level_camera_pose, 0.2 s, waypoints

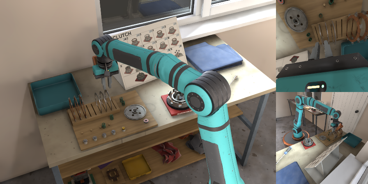R -172 949 1160, -2 100 -1, -92 -2 -39, 16. Camera 1103, -2 65 76, 100 2 0
R457737540498600499408498461016

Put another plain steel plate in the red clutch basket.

R457738540498600499408498460016
